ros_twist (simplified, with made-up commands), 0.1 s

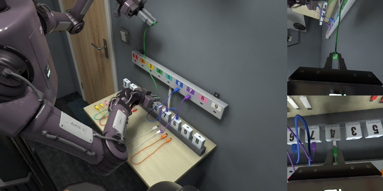R 543 151 137, 80 36 -49, -41 91 0, 11. L 529 221 501, 64 -53 -55, 69 72 10, 15. Base. Camera 280 -587 796, 20 75 -63, 97 -26 0

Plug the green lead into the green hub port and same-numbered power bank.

right_twist: {linear: {x: 0.000, y: 0.000, z: 0.000}, angular: {x: 0.00, y: 0.00, z: 0.00}}
right_gripper: {position: 0.000}
left_twist: {linear: {x: 0.000, y: 0.000, z: 0.000}, angular: {x: 0.00, y: 0.00, z: 0.00}}
left_gripper: {position: 0.000}
cmd_vel: {linear: {x: 0.000, y: 0.000}, angular: {z: 0.00}}
